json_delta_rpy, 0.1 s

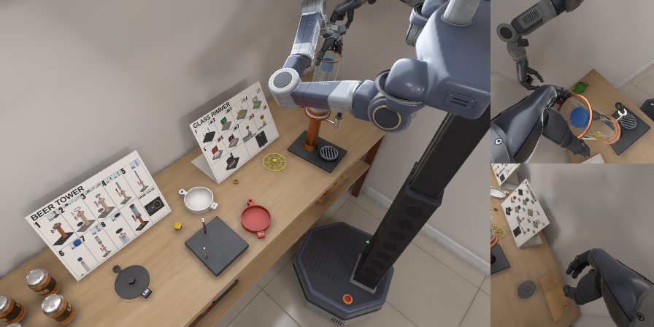R 423 -498 462, 0 0 -100, 94 34 0, 20, tips 15 29 124, 24 65 125, 6 65 125, -10 40 66, -21 39 59. L 370 -192 503, 0 1 -100, 32 95 0, 96, tips 14 12 123, 21 -108 123, 4 -107 125, -12 -104 121, -27 -100 105. Base. Camera 85 941 1196, 32 -57 -76, -87 -50 0

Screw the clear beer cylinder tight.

{"left": {"position": {"x": 0.0, "y": -0.5, "z": 0.1}, "rotation": {"roll": -0.1, "pitch": -0.2, "yaw": 10.7}, "index": {"index_x": 0.1, "index_y": 1.9, "index_z": 0.8}}}
